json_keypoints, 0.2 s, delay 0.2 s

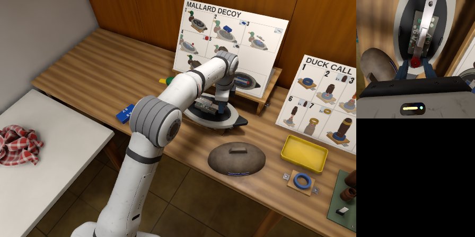R 662 -242 123, 0 0 -100, 100 -3 0, 38. Base. Camera 27 -263 900, 57 19 -80, 20 -98 -9
{"arm": {"points": [661.5, -241.5, 243.4, 632.5, -240.8, 123.4, 690.6, -242.6, 123.4]}, "base": [0.0, 0.0, 0.000]}

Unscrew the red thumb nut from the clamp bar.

{"arm": {"points": [661.8, -241.4, 237.8, 645.4, -241.2, 117.8, 678.5, -242.2, 117.8]}, "base": [0.1, 0.0, 0.000]}
